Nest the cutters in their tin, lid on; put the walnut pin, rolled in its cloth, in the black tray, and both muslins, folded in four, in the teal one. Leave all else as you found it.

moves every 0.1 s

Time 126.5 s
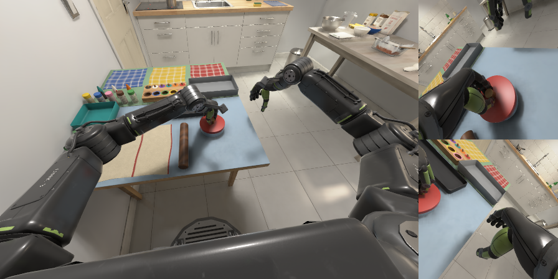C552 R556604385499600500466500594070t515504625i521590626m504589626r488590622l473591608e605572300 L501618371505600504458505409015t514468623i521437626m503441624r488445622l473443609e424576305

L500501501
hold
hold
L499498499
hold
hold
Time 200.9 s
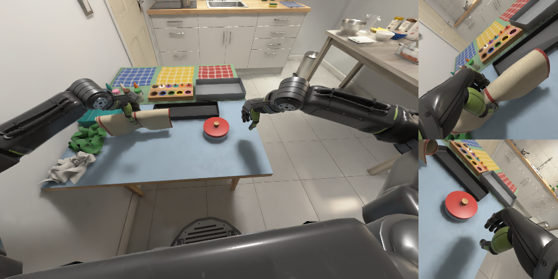C552 R536600349500600500471500596028t515525625i521569625m504569625r487568622l473571609e613557293 L416605364500600506506506400036t517483625i522432626m504433626r488435622l472437609e375564273

L489498477500498500500e488495481 B514498487
L489499478499498500500e489494482 B514498487
L489498479499498500500 B513498488
L491498482500498500500 B511499489
L493498484500498500500 B510499491
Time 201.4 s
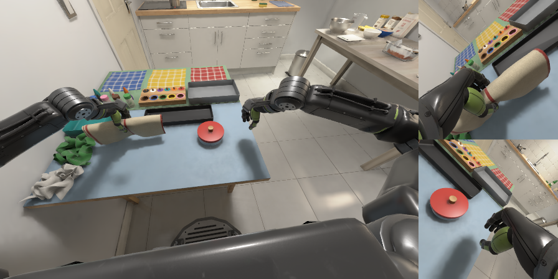C553 R539601349500600500471500596028t515525625i521569625m504569625r487568622l473571609e615558293 L412606351500600506511506401036t517483625i522432626m504433626r488435622l472437609e372563260

L494499485500498500500 B509499492
L495499488 B508499493
L496498491 B506499494
L497498493500499500500 B504499496
L499498495
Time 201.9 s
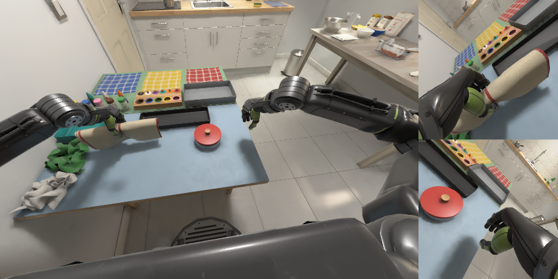C552 R539598348500600500472500596028t515525625i521569625m504569625r487568622l473571609e616556291 L410604344500600506513506401036t517483625i522432626m504433626r488435622l472437609e370560254

hold
hold
hold
hold
hold
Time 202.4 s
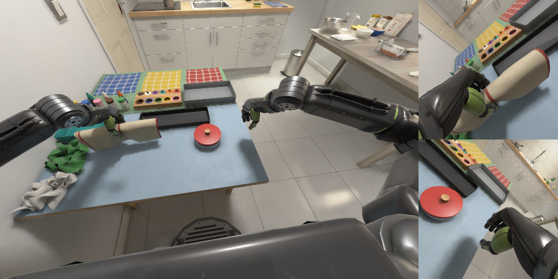C552 R539598348500600500472500596028t515525625i521569625m504569625r487568622l473571609e616556291 L410604344500600506513506401036t517483625i522432626m504433626r488435622l472437609e370560254

L502498500
L504498502
L508497505
L511497507
L514497509499500500500
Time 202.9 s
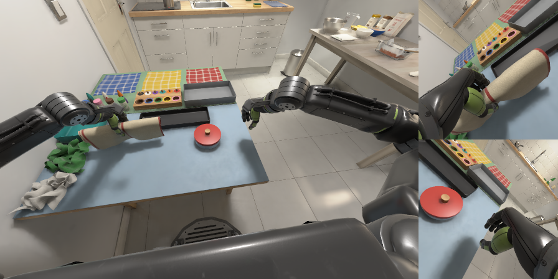C552 R539598348500600500472500596028t515525625i521569625m504569625r487568622l473571609e616556291 L413604346500600505513505401036t517483625i522432626m504433626r488435622l472437609e371561257

L516497511
L520497514
L522497516499500500500
L523497516
L524497516499499500500
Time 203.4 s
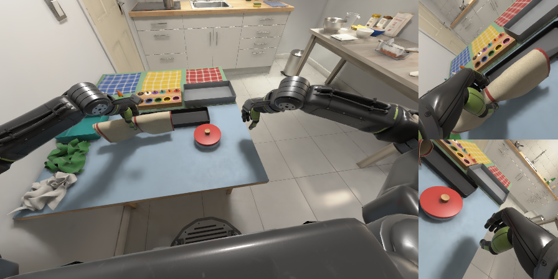C552 R539598348500600500472500596028t515525625i521569625m504569625r487568622l473571609e615556291 L422603353500600503513503401036t517483625i522432626m504433626r488435622l472437609e377562269

L524497516499499500500
L523497516
L522497517499500500500
L521497517e520497523
L520498518499500500500e520497521
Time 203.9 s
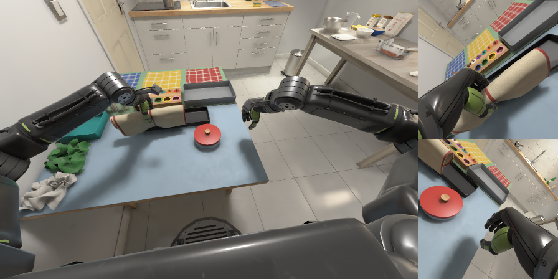C552 R539598348500600500472500596028t515525625i521569625m504569625r487568622l473571609e615556291 L436603364500600501514501401036t517483625i522432626m504433626r488435622l472437609e388563282

L519498520e522499521
L518500521e522498520
L516500521e522499518
L514500522e523500517
L513500523e524498517
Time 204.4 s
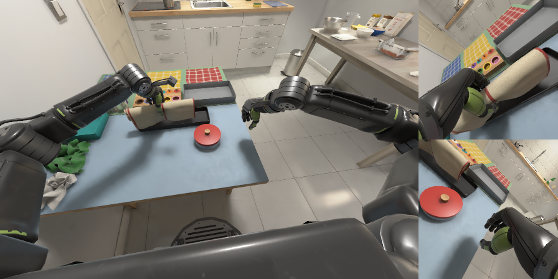C552 R539598347500600500472500596028t515525625i521569625m504569625r487568622l473571609e615556291 L445603376500600500514500401036t517483625i522432626m504433626r488435622l472437609e400562292

L513501524
L512501524
L510501522
L509500519
L507500515
